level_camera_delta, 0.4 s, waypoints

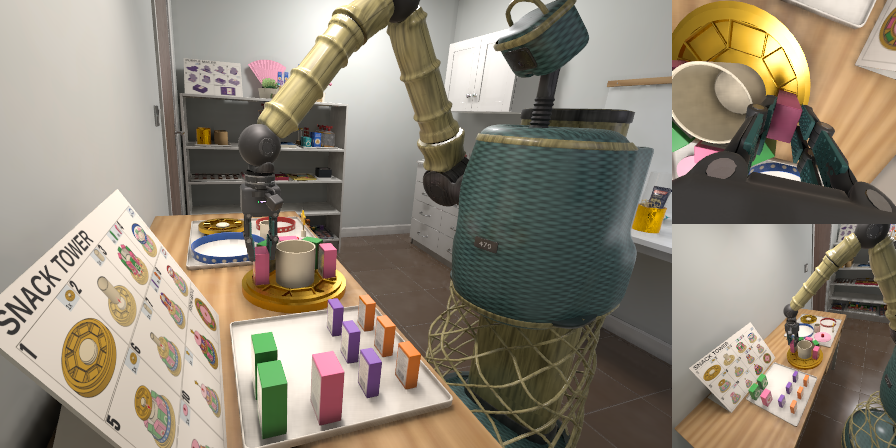R -155 297 768, 0 100 0, -94 0 -33, 31. Camera 400, 1 29 96, 100 -5 0

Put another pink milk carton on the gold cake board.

R500504500500500500498
